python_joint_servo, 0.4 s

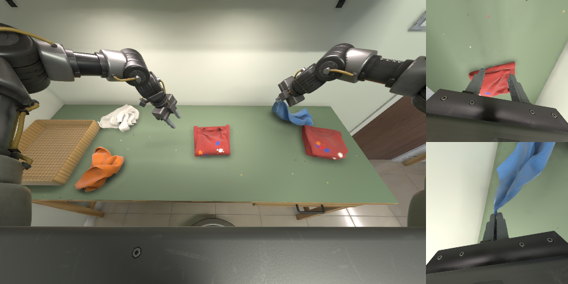R joints 99 42 -109 87 -52 -13 14, 700 -326 974, 54 7 -84, -72 -47 -51, 2. L joints 104 26 -121 90 -50 14 46, 599 179 927, 9 -25 -97, 93 -33 17, 50. Torso joints 737. Base. Head 0 54. Camera 123 0 1423, 58 0 -81, 0 -100 0
right.servo_j([1.734, 0.731, -1.895, 1.520, -0.902, -0.224, 0.252])
right.gripper.move(0.002)
left.servo_j([1.811, 0.462, -2.114, 1.565, -0.867, 0.244, 0.798])
left.gripper.move(0.050)
torso.move(0.737)
base.move(0.000, 0.000, 0.000)
head.move(0.001, 0.951)

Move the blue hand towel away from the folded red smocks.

right.servo_j([1.824, 0.751, -1.891, 1.793, -0.981, -0.318, 0.257])
right.gripper.move(0.003)
left.servo_j([1.811, 0.463, -2.114, 1.567, -0.867, 0.243, 0.799])
head.move(0.003, 0.950)
